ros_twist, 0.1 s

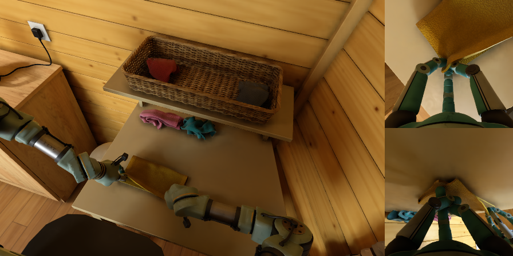R 435 -65 17, 36 30 -88, -22 95 23, 31, tips 0 19 133, -30 3 128, 4 -20 136. L 442 157 19, 39 -19 -90, -17 -98 13, 0, tips 0 5 147, 10 -6 148, -3 -3 147. Base. Camera 118 -174 874, 60 13 -79, 29 -95 7

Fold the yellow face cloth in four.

right_twist: {linear: {x: 0.002, y: -0.004, z: 0.021}, angular: {x: 0.00, y: 0.00, z: 0.00}}
right_gripper: {position: 0.051}
right_thumb: {thumb_x: 0.000, thumb_y: -0.023, thumb_z: 0.030}
right_index: {index_x: -0.006, index_y: 0.031, index_z: -0.001}
right_middle: {middle_x: -0.022, middle_y: -0.018, middle_z: 0.010}
left_twist: {linear: {x: 0.000, y: 0.000, z: 0.000}, angular: {x: 0.00, y: 0.00, z: 0.00}}
left_gripper: {position: 0.055}
left_thumb: {thumb_x: 0.000, thumb_y: 0.015, thumb_z: 0.008}
left_index: {index_x: 0.007, index_y: -0.001, index_z: 0.013}
left_middle: {middle_x: -0.009, middle_y: -0.010, middle_z: 0.016}
cmd_vel: {linear: {x: 0.000, y: 0.000}, angular: {z: 0.00}}
